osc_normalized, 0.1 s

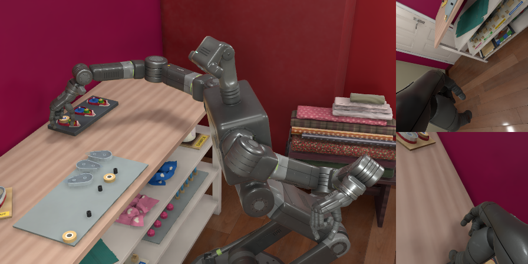R 656 -375 898, -1 4 -100, 99 16 0, 33, tips 15 14 124, 15 80 125, 6 43 74, -10 40 66, -21 40 59. L -121 463 921, 10 40 -91, -97 26 0, 12, tips 15 -27 124, 16 -65 126, 7 -44 74, -10 -40 66, -21 -39 59. Base. Camera 401 1533 1941, -13 -85 -51, -99 16 -1

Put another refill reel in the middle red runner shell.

[-0.012, 0.150, 0.000, 0.014, -0.002, 0.008, 0.32, 0.000, 0.000, 0.000, 0.000, 0.000, 0.000, 0.000, 0.000, 0.000, 0.000, 0.000, 0.000, 0.000, 0.000, 0.000, 0.000, 0.000, 0.000, 0.000, 0.000, 0.000, 0.75, 0.000, 0.000, 0.000, 0.000, 0.000, 0.000, 0.000, 0.000, 0.000, 0.000, 0.000, 0.000, 0.000, 0.000, 0.000, 0.000, 0.000, 0.000]
